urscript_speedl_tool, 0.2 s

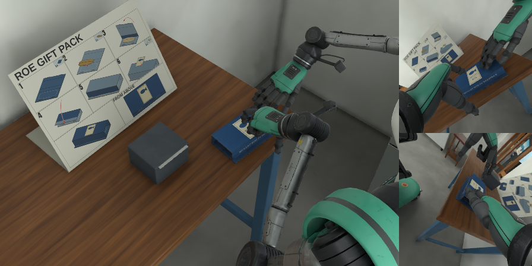R 238 1125 1033, -11 99 -8, -72 -13 -68, 30, tips 55 104 74, 27 143 97, 4 154 102, -18 145 97, -40 123 85. L 160 1056 875, -16 97 16, 65 23 -72, 96, tips 15 12 123, 23 -102 126, 6 -106 126, -10 -40 66, -21 -39 59. Base. Camera 1953, 0 77 64, 100 1 0

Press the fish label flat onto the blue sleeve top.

speedl(in_tool([0.000, 0.000, 0.000, 0.00, 0.00, 0.00]), a=5) # right
rq_move(216) # right
set_thumb([0.000, 0.000, 0.000]) # right
set_index([0.000, 0.000, 0.000]) # right
set_middle([0.000, 0.000, 0.000]) # right
set_ring([0.000, 0.000, 0.000]) # right
set_little([0.000, 0.000, 0.000]) # right
speedl(in_tool([0.000, 0.000, 0.000, 0.00, 0.00, 0.00]), a=5) # left
rq_move(1) # left
set_thumb([0.000, 0.000, 0.000]) # left
set_index([0.000, 0.000, 0.000]) # left
set_middle([0.000, 0.000, 0.000]) # left
set_ring([0.000, 0.000, 0.000]) # left
set_little([0.000, 0.000, 0.000]) # left
set_base([0.000, 0.000, 0.00])
